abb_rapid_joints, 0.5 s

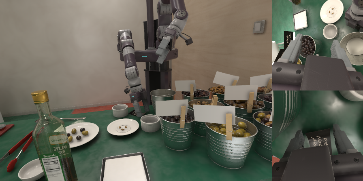R joints -44 88 16 23 16 44 -60, 445 245 22, -2 25 -97, 100 6 -1, 68. L joints 40 1 40 107 -97 -33 -4, 439 353 318, 65 -17 -74, -74 -38 -56, 67. Torso joints 768. Camera 1052 690 376, -75 -60 -29, -61 79 -7
T_ROB_R: MoveAbsJ [-44.1,87.8,16.2,23.4,16.3,44.3,-60.0], vmax, fine, tool0;
T_ROB_R: g_MoveTo 68.0;
T_ROB_L: MoveAbsJ [40.5,1.1,39.9,106.9,-97.0,-33.4,-4.5], vmax, fine, tool0;
T_ROB_L: g_MoveTo 67.4;
Set_torso [767.8];

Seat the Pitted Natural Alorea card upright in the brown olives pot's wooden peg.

T_ROB_R: MoveAbsJ [-44.3,91.0,13.8,21.7,16.1,44.9,-59.5], vmax, fine, tool0;
T_ROB_L: MoveAbsJ [40.5,1.2,39.9,106.8,-97.0,-33.4,-4.5], vmax, fine, tool0;
